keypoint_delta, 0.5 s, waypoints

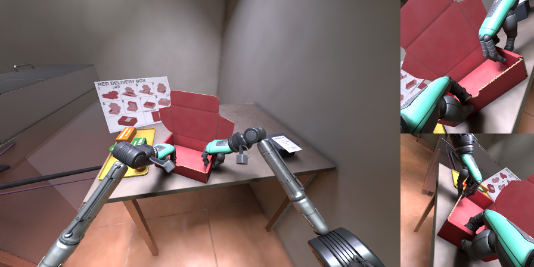R 55 415 381, -12 99 6, -92 -13 37, 4, tips 14 37 123, 23 55 123, 6 56 123, -10 44 57, -22 41 51. L -107 415 376, 8 98 18, -37 19 -91, 0, tips 15 -40 124, 24 -51 126, 6 -51 124, -10 -43 56, -22 -41 51. Base. Head -10 26. Camera 1287, 2 56 83, 100 -3 0

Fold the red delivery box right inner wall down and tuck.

R490521506516500490524504486t506535481i497488495m499489494r500498499l500500500 L501513502496501492499500501t507460477i492523488m499518489r500501500l501501500 B500499500 E501501
